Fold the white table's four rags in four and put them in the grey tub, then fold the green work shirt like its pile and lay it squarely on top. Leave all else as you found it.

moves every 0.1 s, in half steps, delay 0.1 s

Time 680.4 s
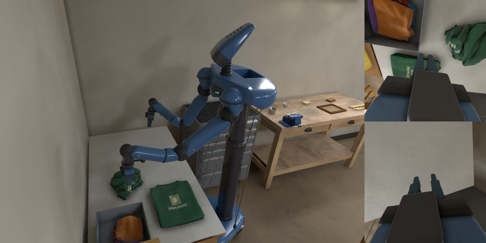C528 R435756704482598506485491599030e513737675 L431745511500600500468500595012e505706534

B500452500
R501498498 B501459500
B500466500
B500475500
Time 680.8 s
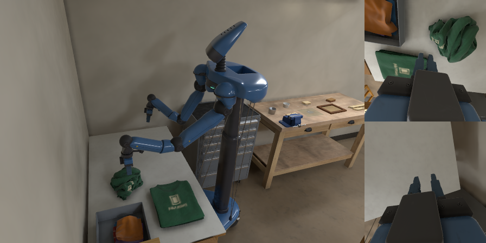C528 R430757725482598506486492599030e508736696 L426745532500600500468500595012e500706555

B500485500
hold
hold
R500496490502498501520 B500500500
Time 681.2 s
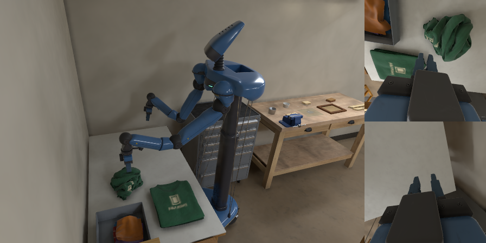C528 R428757730482598506486492599030e506736703 L425745537500600500468500595012e498706562

R491498467502486501500
R481502444503474503500
R479504434503468503500
R481502428504466501500
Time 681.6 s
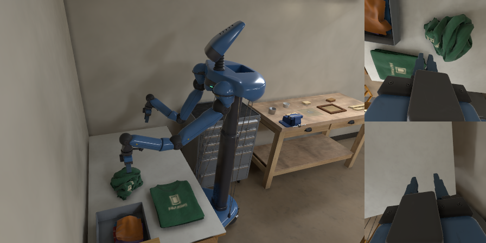C528 R426756720480598505473489596049e506737701 L425745536500600500468500595012e498706562

R484500425504468498500
R485500423501468496500
R485502423501468493500
R484504425501468493500
